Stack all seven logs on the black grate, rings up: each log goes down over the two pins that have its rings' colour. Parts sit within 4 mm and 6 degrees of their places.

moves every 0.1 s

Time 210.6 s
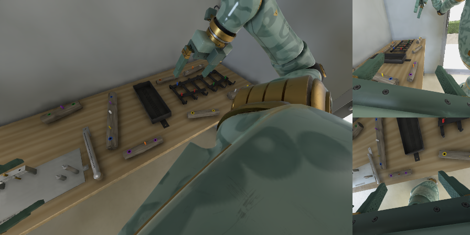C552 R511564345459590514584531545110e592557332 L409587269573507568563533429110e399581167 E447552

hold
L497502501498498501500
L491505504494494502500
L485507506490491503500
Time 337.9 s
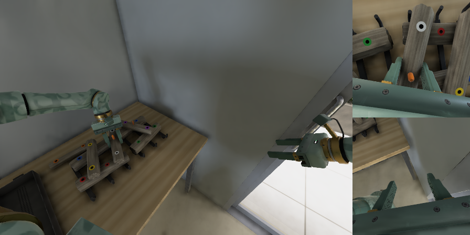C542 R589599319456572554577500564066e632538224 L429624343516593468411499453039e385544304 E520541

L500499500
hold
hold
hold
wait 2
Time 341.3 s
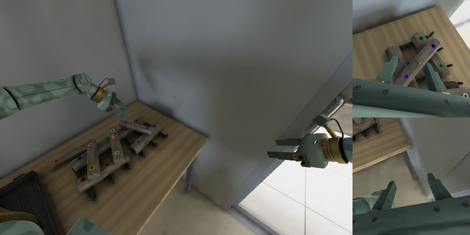C542 R589600319456572554577500564066e632538224 L438603378561578516526499404057e383544301 E520541

L494499518502487497500
L496499511501492498500
L498499505
hold
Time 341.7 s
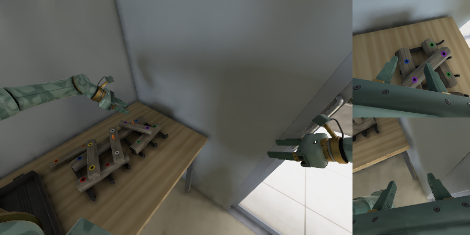C542 R589600319456572554577500564066e632538224 L436603383561575525538500408057e383544302 E520541

hold
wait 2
B500500501
B498501510
B496503525
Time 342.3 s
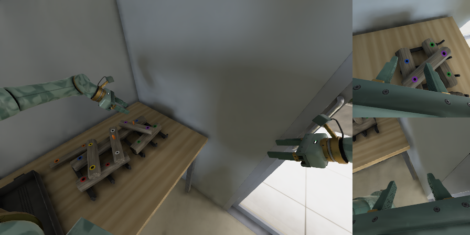C542 R589600319456572554577500564066e632538224 L436603383561575525538500408057e383544302 E520541

B493504541
B490505554
B488506565
B487507571
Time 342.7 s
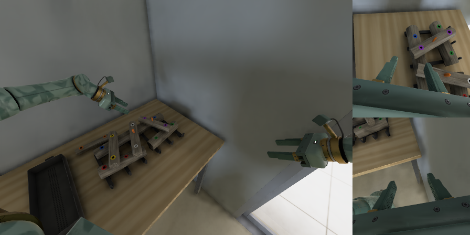C542 R589600319455572554577500564066e632538224 L436603383561575525538500408057e383544302 E520541

B487507573
B487507570
B488506563
B490505552
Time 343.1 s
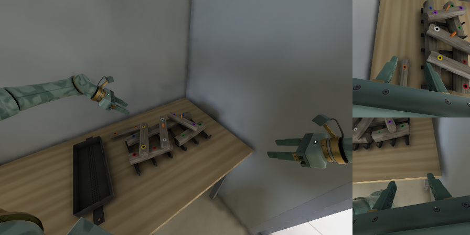C542 R589600319456572554577500564066e633538224 L436603383561575525538500408057e384544302 E520541

B493503538
B497502521
hold
hold
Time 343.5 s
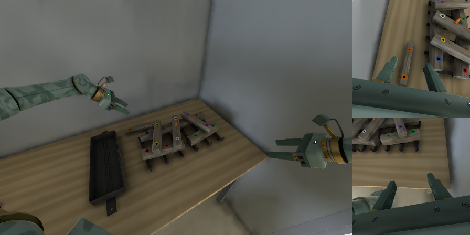C542 R589600319456572554577500564066e632538224 L436603383561575525538500408057e383544302 E520541

hold
hold
hold
hold
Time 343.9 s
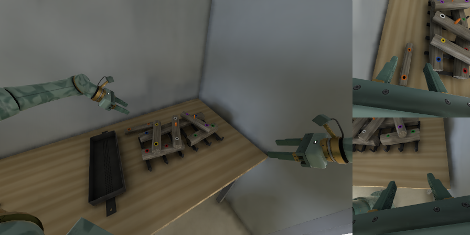C542 R589600319456572554577500564066e632538224 L436603383561575525538500408057e383544302 E520541

hold
L500512500
L499525500
L499536500
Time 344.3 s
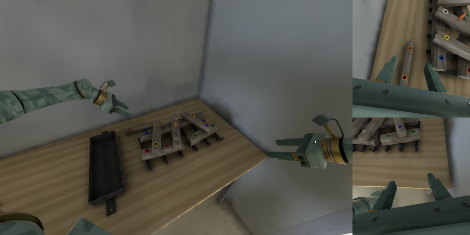C542 R589600319456572554577500564066e632538224 L436609383561575525538500408057e384546303 E520541

L499539500
L499535499
L499526499
L500514499
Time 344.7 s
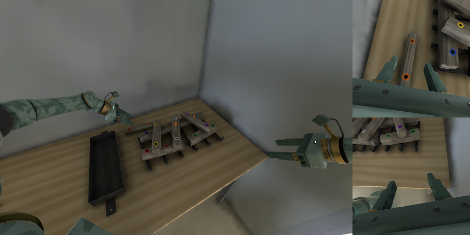C542 R589600319456572554577500564066e632538224 L436623383561575525538500408057e387551305 E520541

hold
hold
hold
hold
L509508505
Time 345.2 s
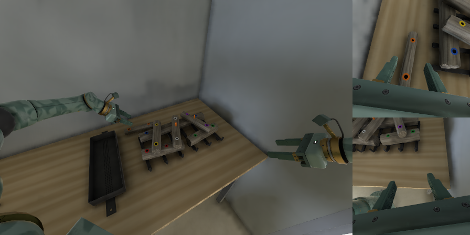C542 R589600319456572554577500564066e632538224 L436623383561575525538500408057e387552305 E520541

L518518509
L521527509
L516530507
L509529504501499501500
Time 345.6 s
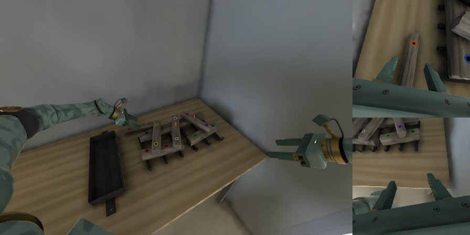C542 R589600319456572554577500564066e632538224 L443633386561575525538500407057e395558310 E520541

L504525501
L501520500
L500514500
L500507500
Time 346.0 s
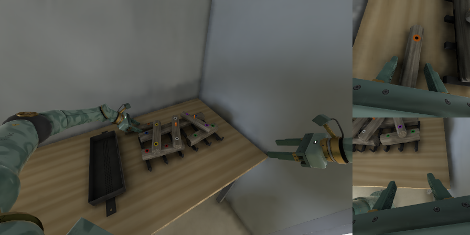C542 R589600319456572554577500564066e632538224 L444642387560576526539500408057e399564311 E520541

hold
hold
L500499500500500500460
L500499500500500500460
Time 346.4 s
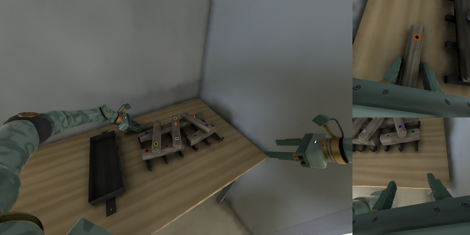C542 R589600319456572554577500564066e632538224 L444642387560576526539501408032e399564311 E520541

L500500499500500500460
L500500499500500500490
L500500499500500500490
L500500500500500500490
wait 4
L499485500
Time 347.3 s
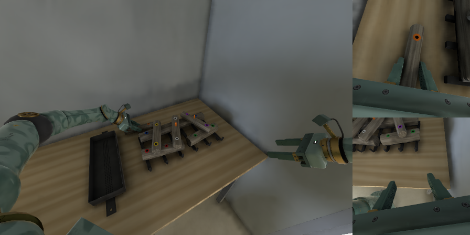C542 R589600319456572554577500564066e632538224 L444642387560576526539500408032e399564312 E520541

L499470500
L500455500
L501448499e484470496
L502445500e486470495
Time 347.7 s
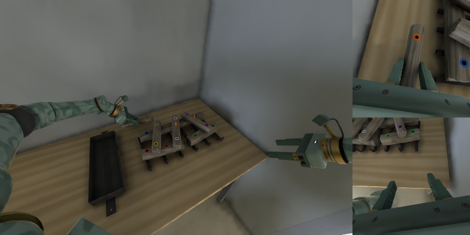C542 R589600319456572554577500564066e632538224 L444627387560576526539501408032e393554310 E520541

L506447502e491474497
L517452506500499499500
L528459510500498499500
L538470513500497499500
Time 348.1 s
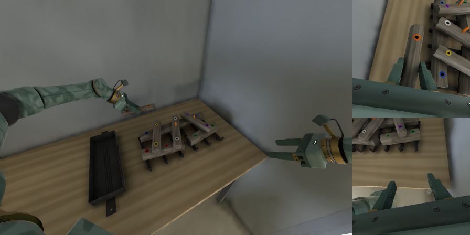C542 R589600320456572554577500564066e632538224 L449609389560576526540500408032e392546310 E520541

L545481514500496500500
L550491513500496500500
L551496511500496499500
L550499508500496499500
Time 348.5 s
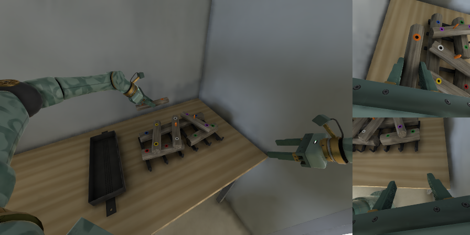C542 R589600319456572554577500564066e632538224 L470603395558576529545500411032e403544318 E520541

L548499507501496500500
L540498504501497500500
L530498502500498499500
L515498501
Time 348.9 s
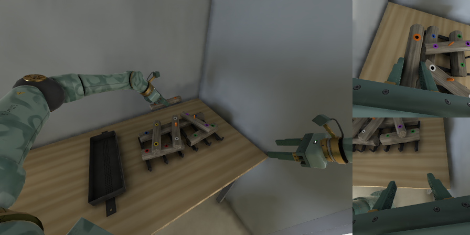C542 R589600319456572554577500564066e632538224 L486603397557576532549500413032e414543323 E520541

L505499499
hold
hold
hold
hold
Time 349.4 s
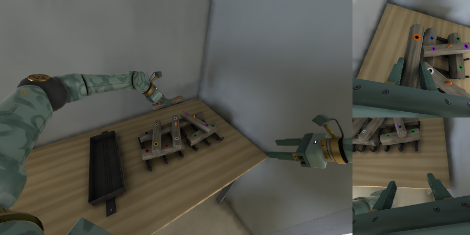C542 R589600319456572554577500564066e632538224 L489603397558575532549499413032e415543323 E520541

L509499491e501493501
L519499482501499500500
L529499474
L533499470500500501500
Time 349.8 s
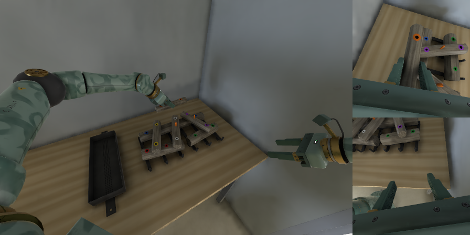C542 R589600319456572554577500564066e632538224 L495602391557575534550500414032e415539323 E520541

L534500469
L531502471
L526505475
L520507480
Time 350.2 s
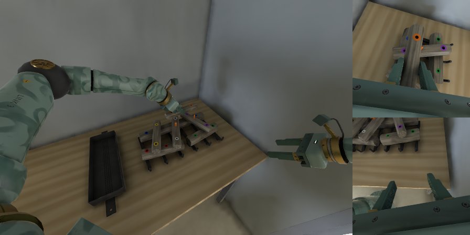C542 R589600319456572554577500564066e632538224 L508604380556576533550501413032e421535325 E520541

L513508487
L508509492
L503507496
hold
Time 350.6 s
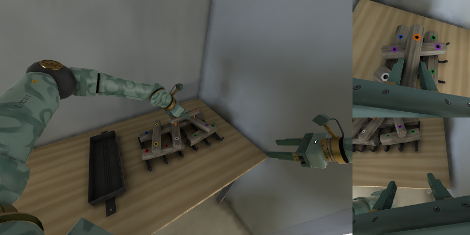C542 R589600319456572554577500564066e632538224 L512608376557576533550500413032e424536326 E520541

hold
L500498500501500500500
hold
hold
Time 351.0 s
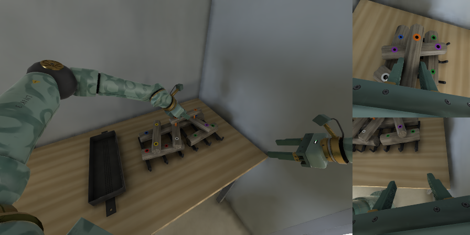C542 R589600319456572554577500564066e632538224 L512608376556575533550501413032e424536326 E520541

L499499499
L499500499
L499502500
L499503500499500500500
L500504499
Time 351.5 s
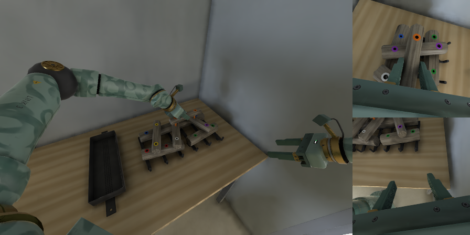C542 R589600319456572554577500564066e632538224 L512609376556576533550501413032e424536326 E520541

L500504499500500500500
L500504499
L500504500
L500504500
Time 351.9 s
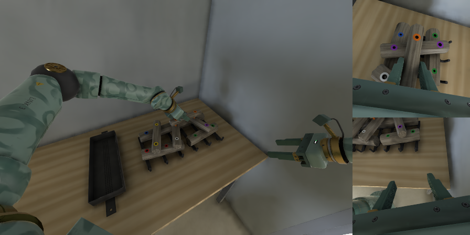C542 R589600319456572554577500564066e632538224 L512611376556576533550501413032e424537326 E520541

L499504500
L499504499
L499504499
L500504499
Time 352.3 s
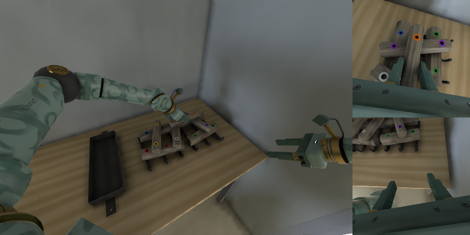C542 R589600319456572554577500564066e632538224 L512613376556576533550501413032e425539326 E520541

L500504500
L500504500
L499504499
L499504499
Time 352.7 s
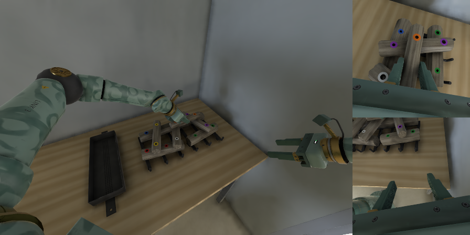C542 R589600319456572554577500564066e632538224 L512615376556576533550501413032e425540326 E520541

L499503499
hold
hold
L500499500500500500500
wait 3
